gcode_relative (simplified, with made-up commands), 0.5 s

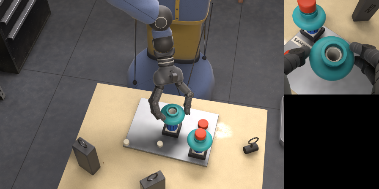R 762 118 132, 64 24 -73, 43 -90 8, 81, tips 0 -53 177, 15 45 178, -15 56 178. Base. Camera 1621 224 1404, -58 -15 -80, -19 98 -5

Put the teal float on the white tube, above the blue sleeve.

G91 G1 X0.3 Y-0.3 Z-20.8 A0.0 B0.0 C0.0 S66.2
M100 (thumb) 0.0 -2.2 0.1
M100 (middle) 0.0 2.2 0.0
